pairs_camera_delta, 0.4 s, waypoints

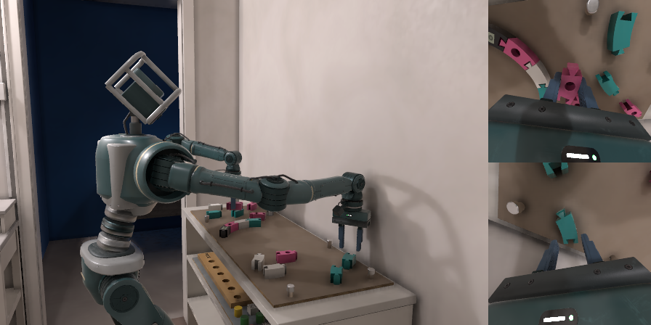R 343 269 1246, 0 99 14, -86 -7 51, 44. L -47 187 1686, 0 99 14, -2 -14 99, 32. Base. Camera 512, 0 -99 -14

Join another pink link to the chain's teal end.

R: position x=+0 y=+0 z=+0 | L: position x=+138 y=+17 z=-45 rotation rx=-0.2 ry=+9.1 rz=+1.3 grip=-10 | base forward=+0 left=+0 turn_left=+0.0
